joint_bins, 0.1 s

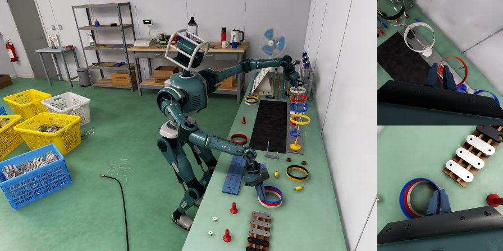R joints 84 39 -101 60 67 -55 57, 674 -373 44, 46 -22 -86, -42 -91 1, 4. L joints 108 58 -94 72 68 -91 59, 569 518 279, 29 41 -87, 76 -64 -5, 15. Torso joints 361. Base. Camera 906 -1235 887, -52 71 -47, 83 56 -6

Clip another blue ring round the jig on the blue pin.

128 128 128 128 128 128 128 0 128 128 128 128 128 128 128 35 128 128 128 128
